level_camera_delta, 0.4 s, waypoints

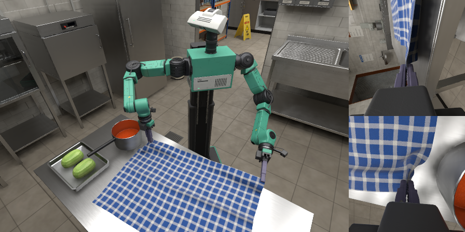R -169 778 792, 6 100 -7, -85 9 51, 2. L 362 783 523, -34 30 -89, 10 95 29, 2. Camera 831, -3 61 79, 100 4 0

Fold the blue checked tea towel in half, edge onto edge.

R490424474482509481499 L487424465500493499498
